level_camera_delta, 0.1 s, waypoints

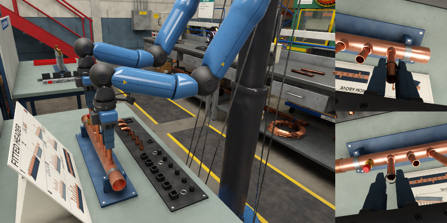R -309 358 928, 0 100 0, 47 0 -88, 20. L -183 399 684, 0 100 0, 46 0 -89, 20. Base. Camera 555, 1 38 92, 100 -2 0

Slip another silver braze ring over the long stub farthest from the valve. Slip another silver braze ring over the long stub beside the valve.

R499500499501499499480 L500519499501499500480 B500500500
